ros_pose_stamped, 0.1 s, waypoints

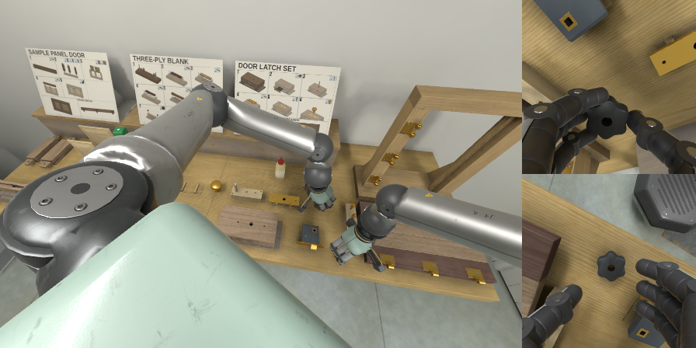R 481 -37 914, 1 -1 -100, -88 48 -1, 53, tips 0 -36 145, 23 34 147, 0 35 147, -23 34 146. L 564 137 954, 32 -3 -95, 14 99 1, 36, tips 0 26 144, 23 -10 145, 0 -28 146, -23 -18 147. Base. Head 40 52. Camera 131 35 1620, 46 40 -79, 64 -77 -2
right_pose: {position: {x: 0.4815, y: -0.0369, z: 0.9137}, orientation: {x: -0.509, y: 0.861, z: -0.005, w: 0.000}}
right_gripper: {position: 0.0527}
right_thumb: {thumb_x: 0.0000, thumb_y: -0.0358, thumb_z: 0.1449}
right_index: {index_x: 0.0230, index_y: 0.0345, index_z: 0.1466}
right_middle: {middle_x: 0.0000, middle_y: 0.0347, middle_z: 0.1469}
right_ring: {ring_x: -0.0230, ring_y: 0.0341, ring_z: 0.1462}
left_pose: {position: {x: 0.5637, y: 0.1370, z: 0.9539}, orientation: {x: 0.070, y: 0.984, z: -0.004, w: 0.164}}
left_gripper: {position: 0.0363}
left_thumb: {thumb_x: 0.0000, thumb_y: 0.0257, thumb_z: 0.1441}
left_index: {index_x: 0.0230, index_y: -0.0097, index_z: 0.1450}
left_middle: {middle_x: 0.0000, middle_y: -0.0283, middle_z: 0.1464}
left_ring: {ring_x: -0.0230, ring_y: -0.0177, ring_z: 0.1469}
base: {forward: 0.0000, left: 0.0000, turn_left: 0.000}
head: {pan: 0.698, tilt: 0.906}

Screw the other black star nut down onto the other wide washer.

right_pose: {position: {x: 0.4822, y: -0.0373, z: 0.9124}, orientation: {x: -0.509, y: 0.861, z: -0.004, w: -0.001}}
right_gripper: {position: 0.0533}
right_thumb: {thumb_x: 0.0000, thumb_y: -0.0361, thumb_z: 0.1449}
right_index: {index_x: 0.0230, index_y: 0.0347, index_z: 0.1466}
right_middle: {middle_x: 0.0000, middle_y: 0.0349, middle_z: 0.1469}
right_ring: {ring_x: -0.0230, ring_y: 0.0343, ring_z: 0.1462}
left_pose: {position: {x: 0.5496, y: 0.1647, z: 0.9869}, orientation: {x: -0.187, y: 0.954, z: -0.062, w: 0.228}}
left_gripper: {position: 0.0216}
left_thumb: {thumb_x: 0.0000, thumb_y: 0.0030, thumb_z: 0.1352}
left_index: {index_x: 0.0230, index_y: -0.0039, index_z: 0.1431}
left_middle: {middle_x: 0.0000, middle_y: -0.0133, middle_z: 0.1424}
left_ring: {ring_x: -0.0230, ring_y: -0.0007, ring_z: 0.1399}
base: {forward: -0.0008, left: -0.0003, turn_left: 0.000}
head: {pan: 0.693, tilt: 0.906}
